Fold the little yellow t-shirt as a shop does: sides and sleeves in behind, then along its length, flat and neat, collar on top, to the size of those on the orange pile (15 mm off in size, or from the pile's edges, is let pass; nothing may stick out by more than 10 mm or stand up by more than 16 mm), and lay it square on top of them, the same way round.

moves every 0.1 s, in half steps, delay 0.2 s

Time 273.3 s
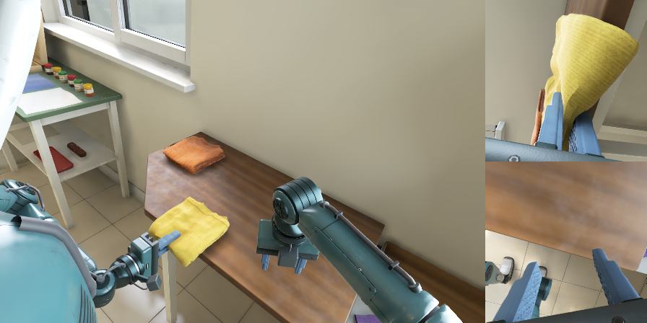C534 R535623338510599514599492488057e562572264 L471649375560513579493599490008e376623369

L503474503485500510500
L503470506482498513500
L504468504481498514500
L507466507476500516500
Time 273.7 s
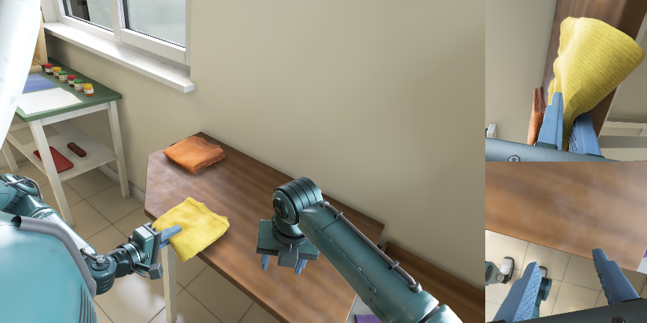C534 R535623338510599514599492488057e562572264 L472644376558526577484597479008e376620371

L506464510475500517500e515470529
L508460512473500518500
L509458513472500520500
L513458515470500521500
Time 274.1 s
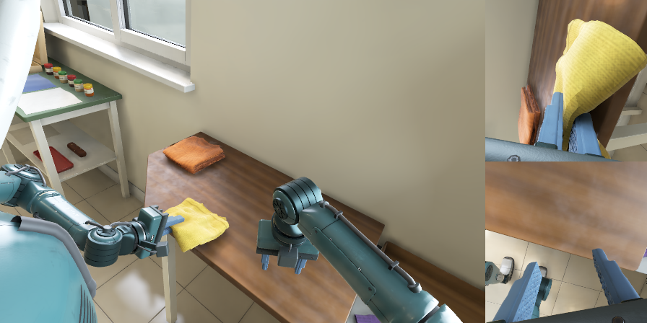C534 R535623338510599514599492488057e562572264 L473637378553545571473589463008e379615376

L514458519469500522500
L517458522469500522500
L518456524469500522500
L520458525469500522500
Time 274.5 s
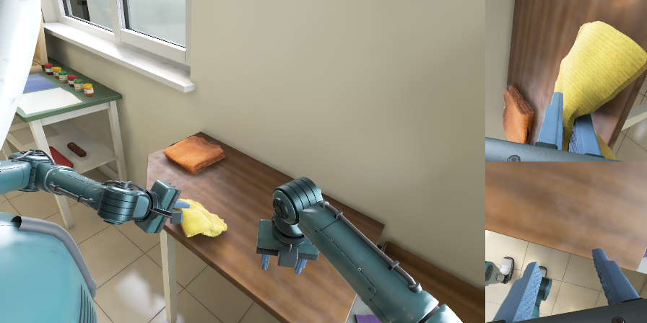C534 R535623338510599514599492488057e562572264 L476628382544567560460574446008e387608382

L521460527470500521500
L521462527471500518500
L521462527473500518500
L522464528475502517500e543452515
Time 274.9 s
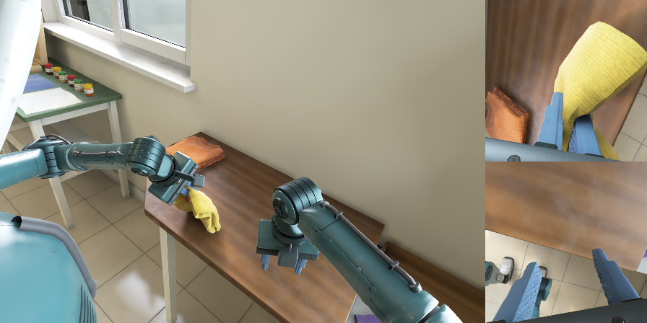C534 R535623338510599514599492488057e562572264 L480619388532584544450554433008e397601386

L521466527476502516500e540442515
L520468525478500514500e533442513
L518470524481500514500e533440510
L517474522482500513500e528446507
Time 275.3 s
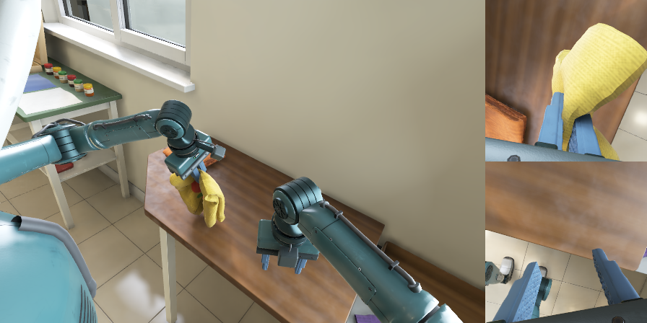C534 R535623338510599514599492488057e562572264 L485612394522593528444536425008e405590389

L514478519485500510500e525452504
L512482516488500508500e523462501
L510484515491500508500e521464500
L509486513491500508500e520470498
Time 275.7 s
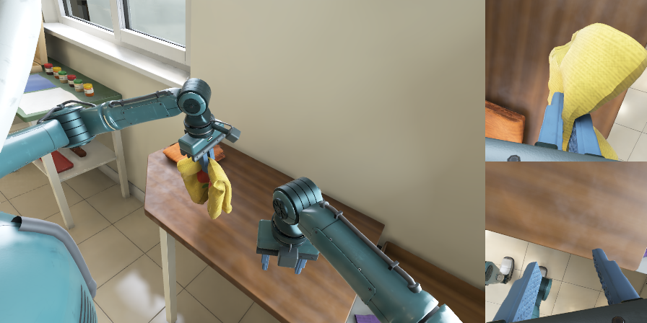C534 R535623338510599514599492488057e562572264 L488607398514597518442522422008e411580390

L508488512491500505500e517478498
Le507488499
hold
hold
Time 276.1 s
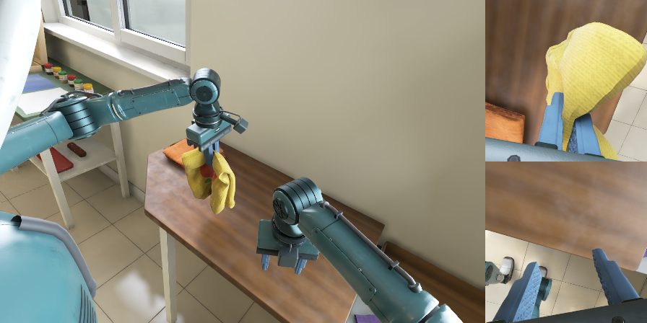C534 R535623338510599514599492488057e562571264 L490605400510599512441516421008e414575390

L500500500
hold
hold
hold
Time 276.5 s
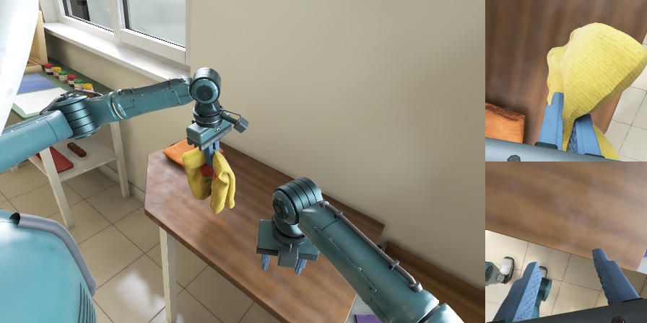C534 R535623338510599514599492488057e562571264 L490605400510599512441516421008e414575390

L501498501
hold
hold
hold
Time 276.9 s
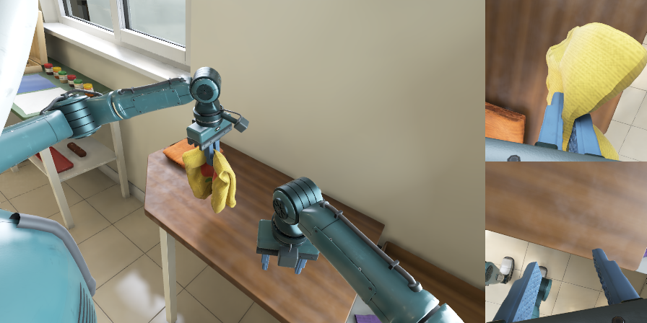C534 R535623338510599514599492488057e562571263 L490604400510599512441516421008e414575390

hold
hold
hold
hold
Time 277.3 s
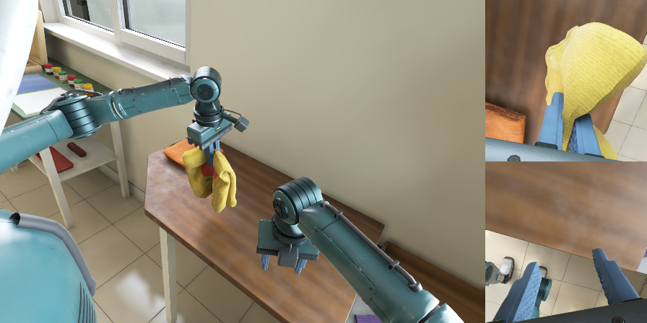C534 R535623338510599514599492488057e562571263 L490604400510599512441516421008e414575390

hold
hold
hold
hold
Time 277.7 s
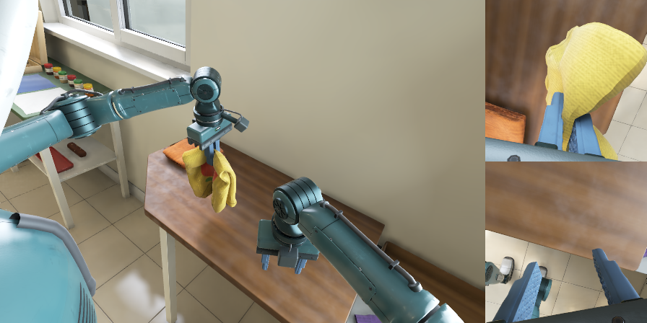C534 R535623338510599514599492488057e562571263 L490605400510599512441516421008e414575390

hold
hold
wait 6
L497498503499488501500
L494498505497474500500e499490501
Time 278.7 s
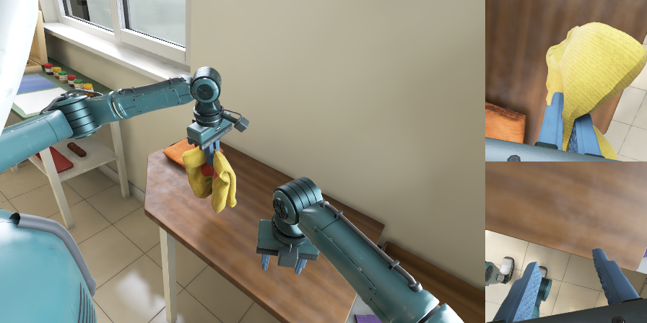C534 R535623338510599514599492488057e562571264 L490605400510599512441516421008e414575390

Re501502501 L494498508496468498500e491480502
L492498509495466497500e491486502
L492496509495466497500e493496501
L492498509496464496500e496502501
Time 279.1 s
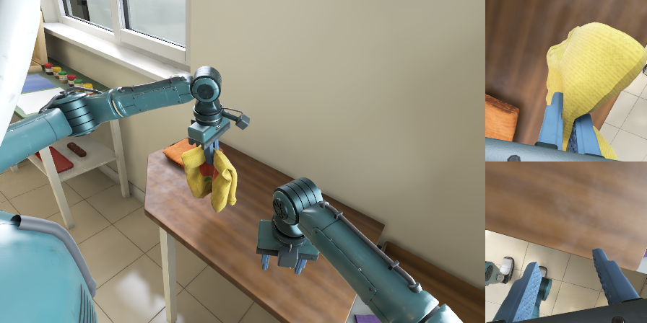C534 R535623338510599513599492488057e562571264 L489604402508599512456515412008e413572390

L494498511496464496500e496500501
L494498511495464497500
L494498511496464498500
L492498509497464497500
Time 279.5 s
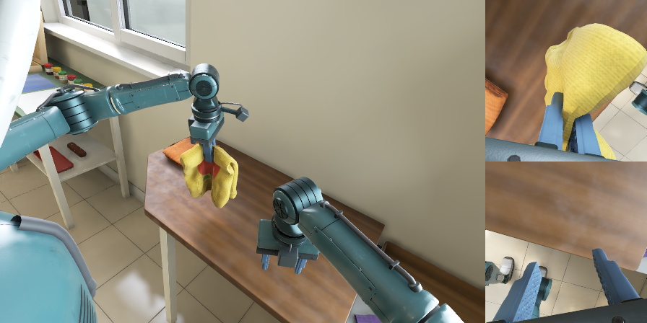C534 R535623338510599514599492488057e562571264 L487604404508599511480513403008e412572390

L492498509496464496500
L491498511496462496500
L491500511495462497500
L492498509496462498500
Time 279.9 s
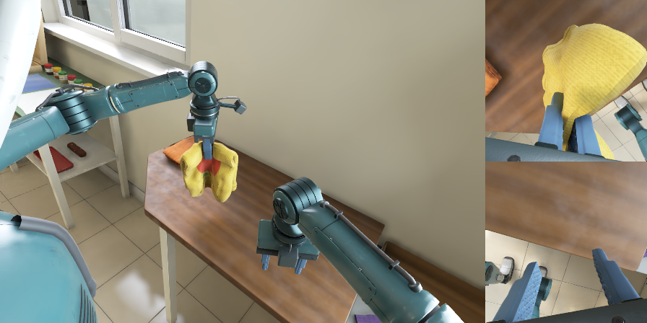C534 R535623338510599514599492488057e562571263 L486603406508599511507510401008e411573390

L494498511497462497500
L494498511496462496500
L492498512496460496500
L491498511496460496500
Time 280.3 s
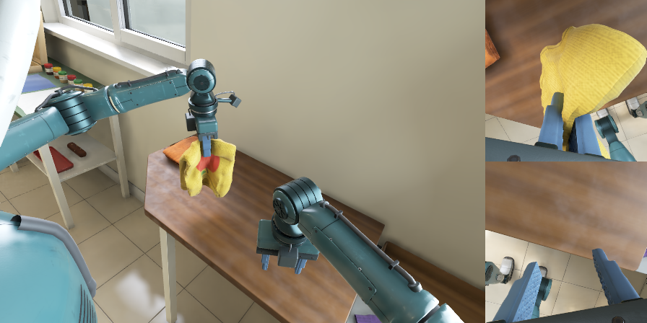C534 R535623338510599514599492488057e562571263 L484603408507599510534507406008e411573390

L491498511497460497500
L491498511497460497500e496498501
L492498512497460497500e496494501
L492498512496460496500e491488502
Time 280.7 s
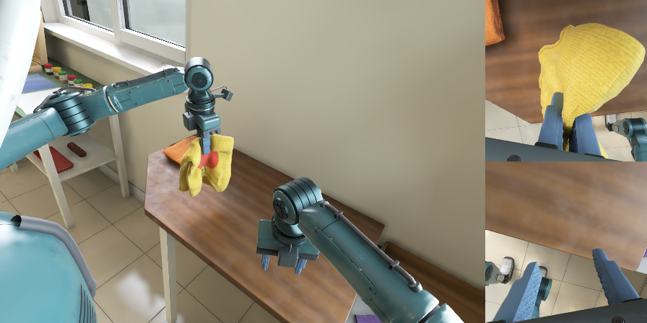C534 R535623338510599514599492488057e562571263 L482603410507599510560504420008e410574391

L492496512496460496500e490480504
L492496512496458496500
L494496511496460496500
L491500511497460497500
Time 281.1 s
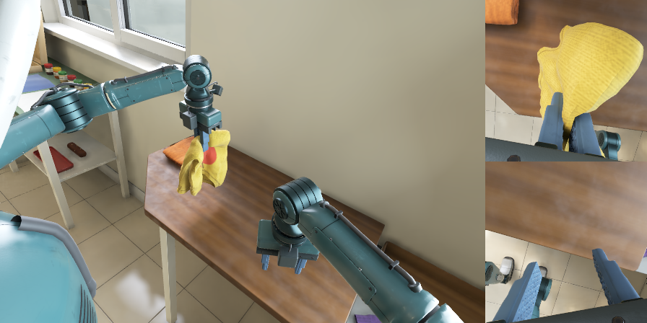C534 R535623338510599514599492488057e562571264 L481602413507599510580500440008e408571391

L491500511497460497500
L491498511499460496500
L492498512497460494500
L492498512497460494500
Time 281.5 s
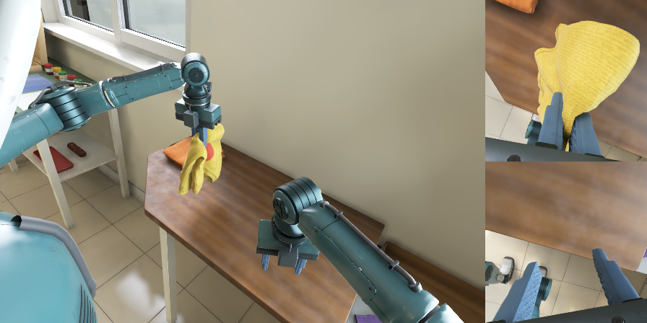C534 R535623338510599514599492488057e562571263 L479602415507599510594497466008e407572391

L492498512496460496500
L492498509497460497500
L492498509499460496500
L492498509499462496500e490496501
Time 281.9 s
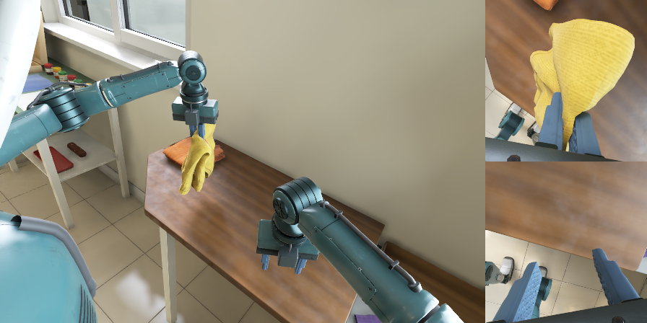C534 R535623338510599514599492488057e562571264 L477602418507599510600493495008e406572391

L492498509497462494500
L494498511496462496500
L492498512496464496500
L492498512499464496500
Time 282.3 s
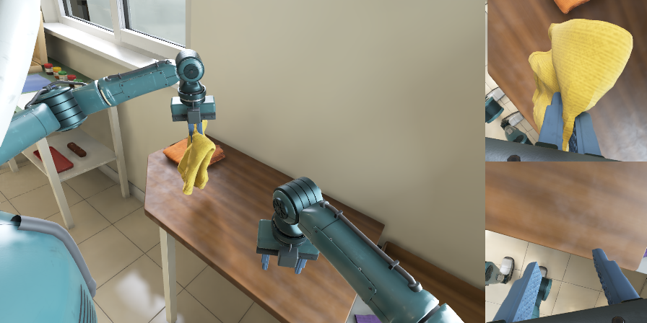C534 R535623338510599514599492488057e562571263 L476601420508599511597490523008e405572391

L491498511499464496500
L492498509497464494500
L492498509497464494500
L494498511499466496500
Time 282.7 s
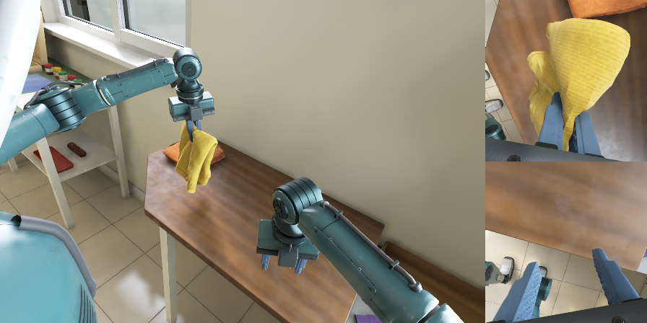C534 R535623338510599514599492488057e562571263 L474601422508599511587488547008e404573391

L494498508499466496500
L494498508496466496500
L494498508496466496500
L494498508499470496500
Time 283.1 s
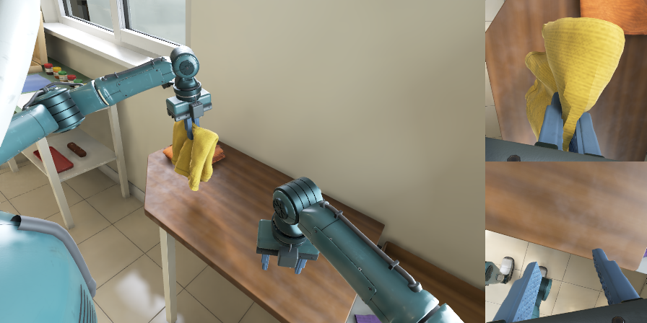C534 R535623338510599514599492488057e562571263 L473601424509599512572485567008e404573391

L497500505500482497500
hold
hold
hold
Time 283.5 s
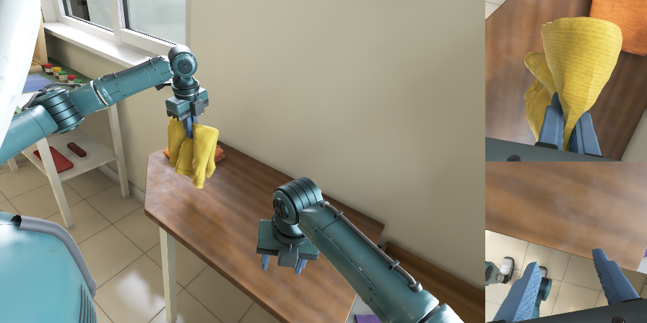C534 R535623338510599514599492488057e562571263 L472600426509599513559485579008e403574392

hold
hold
L500498500
L500498500500498500500
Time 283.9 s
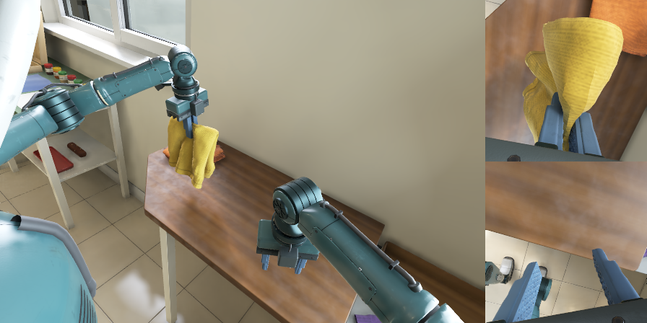C534 R535623338510599514599492488057e562571263 L472601426509599513559485579008e403574392

hold
hold
hold
hold
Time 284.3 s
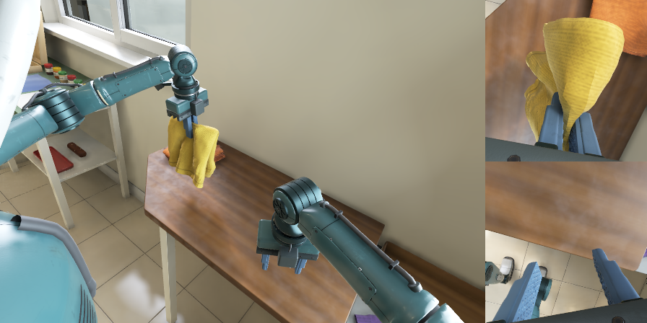C534 R535623338510599514599492488057e562571263 L472600426509599513559485579008e403574391

hold
hold
hold
hold
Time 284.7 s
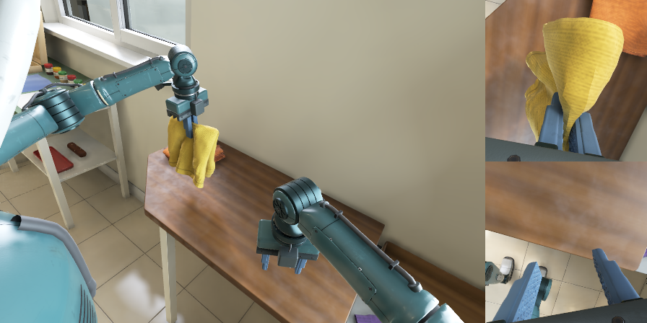C534 R535623338510599514599492488057e562571264 L472600426509599513559485579008e403574392

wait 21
L511502503503500497500
L522502507506500495500e504498499
L534504508509500492500e510496499
L539504511510500491500
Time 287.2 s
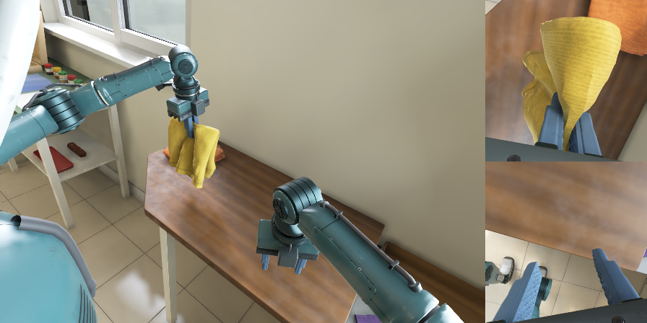C534 R535623338510599514599492488057e562571264 L474601426510598515559482579008e404574391

L545506511512500489500
L546508513513500491500
L552506513515500490500
L553506514515498490500
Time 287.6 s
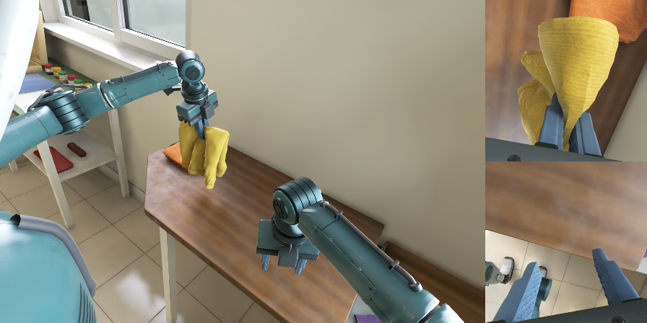C534 R535623338510599514599492488057e562571264 L483602428517596522558472577008e408574391

L556508514516498488500
L557508516516500488500
L557508516518500487500
L557508516518500487500
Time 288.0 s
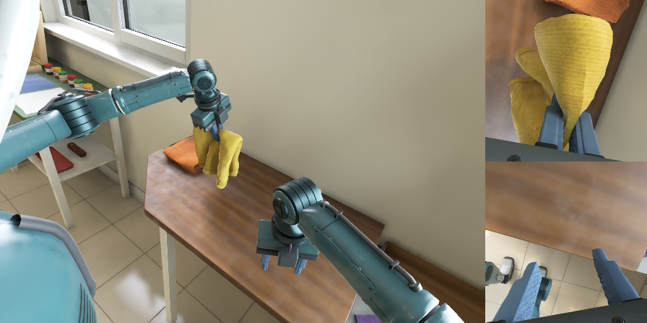C534 R535623338510599514599492488057e562571264 L495604431524591533554459573008e414575390

L556508514516500488500
L556506514516500488500
L553506514516500488500
L549506513515500490500
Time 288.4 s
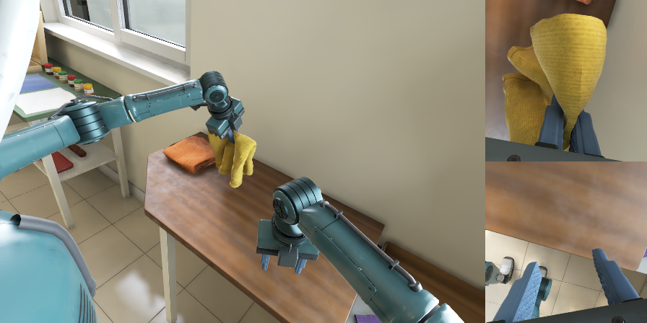C534 R535623338510599514599492488057e562571264 L507605435532584543550446568008e421577388

L545506511513500491500
L541506509512500492500
L535504509509500492500e516500491
L528502507509500492500e514498495
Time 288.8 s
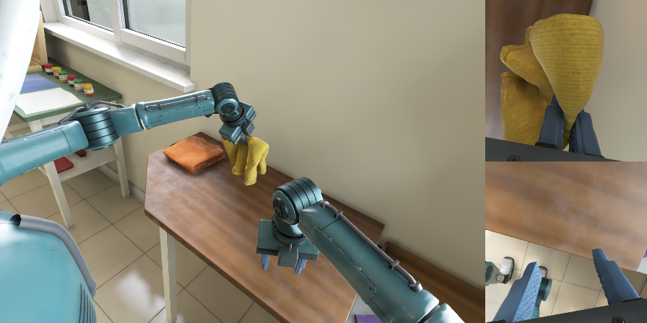C534 R535623338510599514599492488057e562571264 L516607437537578551547437562008e427579385

L517500504
hold
hold
hold
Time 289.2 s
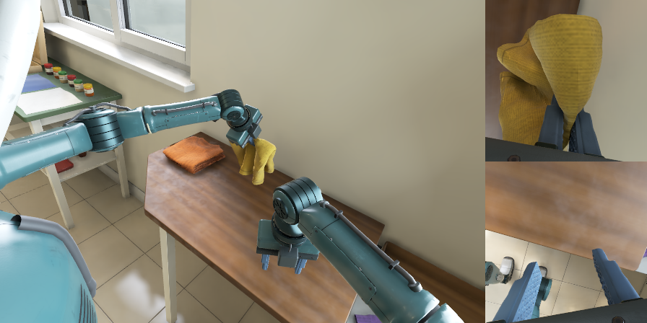C534 R535623338510599514599492488057e562571264 L520607438540574553544433560008e429579384

hold
hold
hold
hold
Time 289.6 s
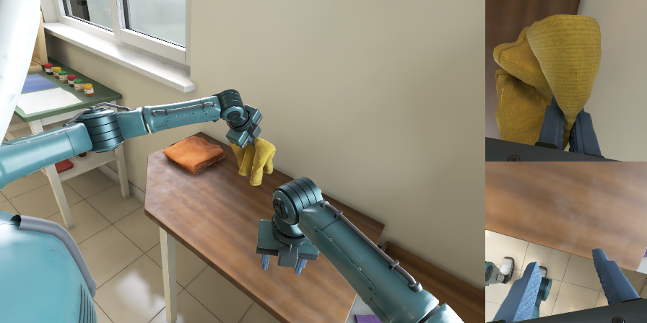C534 R535623338510599514599492488057e562571263 L520607438540575553544433560008e429579384

hold
hold
hold
hold
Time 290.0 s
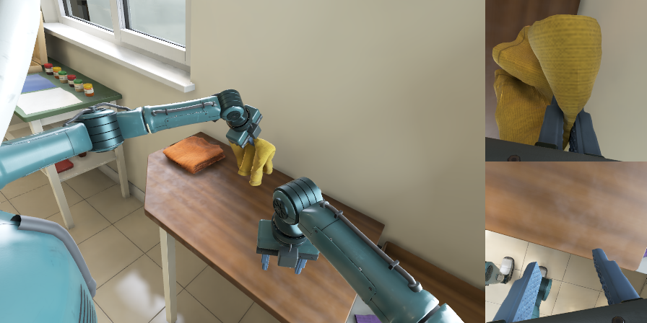C534 R535623338510599514599492488057e562571263 L520607438540575553544433560008e429579384

hold
hold
hold
hold
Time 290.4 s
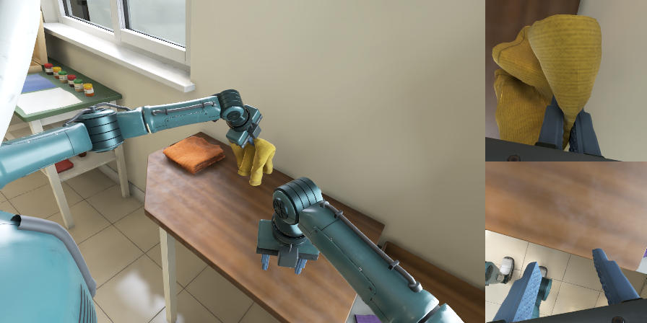C534 R535623338510599514599492488057e562571263 L520607438540575553544433560008e429579384

hold
hold
hold
hold
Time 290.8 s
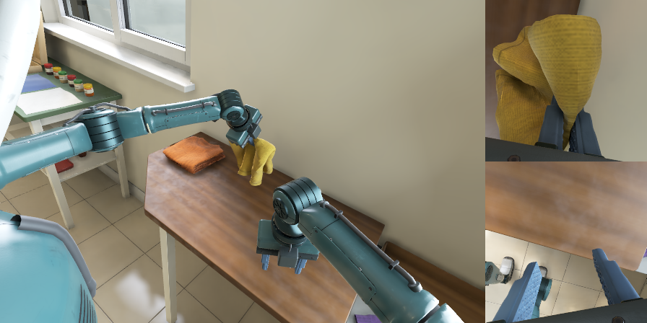C534 R535623338510599514599492488057e562571263 L520607438540575553544433560008e429579384

hold
hold
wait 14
L501510504504500499500
L503520506507500496500
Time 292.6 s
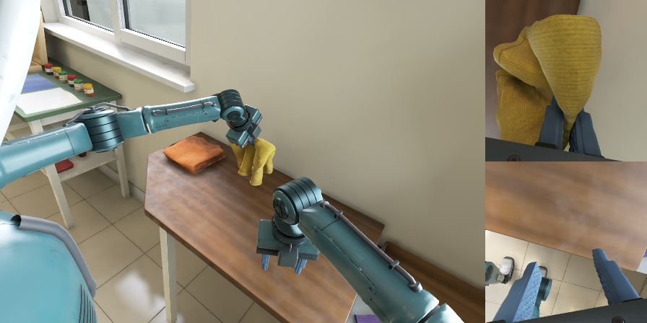C534 R535623338510599514599492488057e562571263 L520607438540575553544433560008e429579384

L504532504510500494500
L500534500512500492500
L492536488510500491500
L480534475509500492500
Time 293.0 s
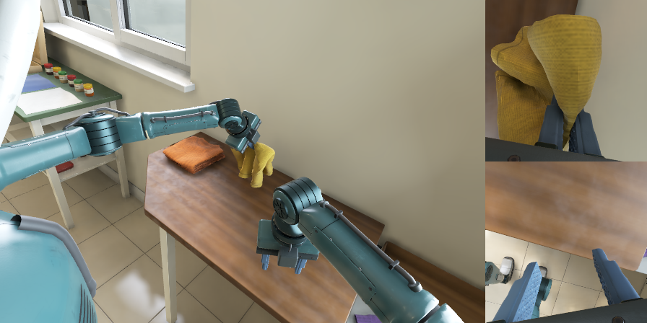C534 R535623338510599514599492488057e562571263 L521613439543569558542428555008e426583385

L463536453507500493500
L451538434509500495500e428534513
L444542422509500495500e427534509
L444546422506500495500e432546499
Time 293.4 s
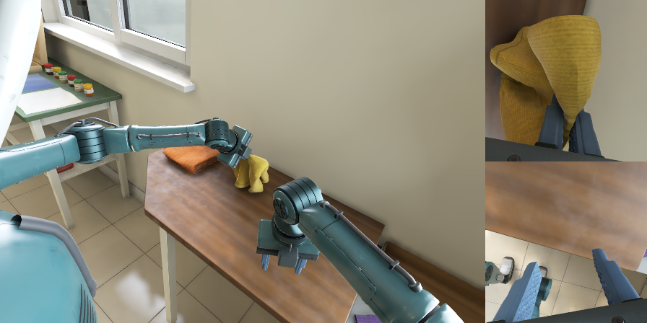C534 R535623338510599514599492488057e562571263 L514621429546563562538422551008e414591387

L446548428504500496500e441564485
L454542439503500497500e456568478
L471526464e474546483
hold
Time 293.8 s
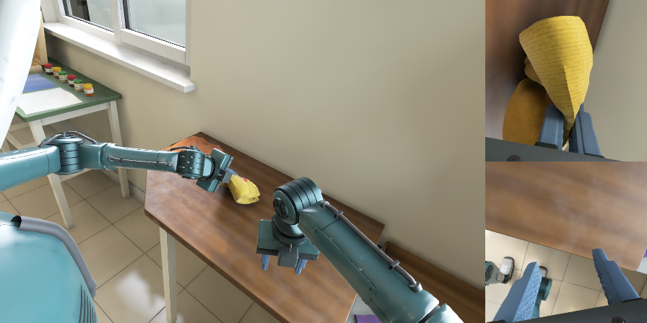C534 R535623338510599514599492488057e562571263 L502630414549559564536419548008e402602385

R500500500 L500500500
hold
L500500500
hold
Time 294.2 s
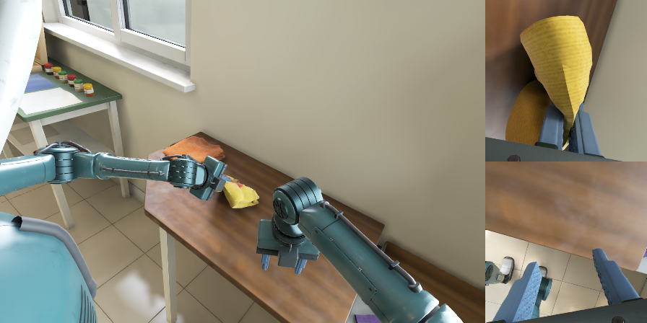C534 R535623338510599514599492488057e562571263 L501631413548559564535419547008e400605384

hold
L499502501
hold
L500502500
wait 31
L499502499503500500500
L491514487504500499500e491520490
